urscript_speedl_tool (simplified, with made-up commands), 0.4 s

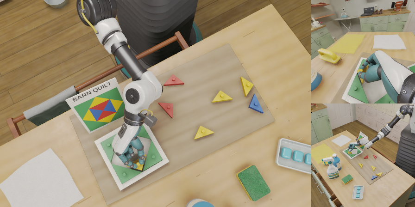R -58 906 48, 36 71 -60, -85 -1 -53, 1, tips 16 35 125, 16 58 126, 7 44 67, -10 42 60, -21 40 55. Base. Camera 1850, 0 97 25, 100 0 0

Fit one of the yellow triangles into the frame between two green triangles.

speedl(in_tool([-0.014, 0.001, 0.014, 0.01, 0.03, 0.01]), a=5)
rq_move(255)
set_thumb([0.000, 0.000, 0.000])
set_index([0.000, 0.000, 0.000])
set_middle([0.000, 0.000, 0.000])
set_ring([0.000, 0.000, 0.000])
set_little([0.000, 0.000, 0.000])
set_base([0.000, 0.000, 0.000])
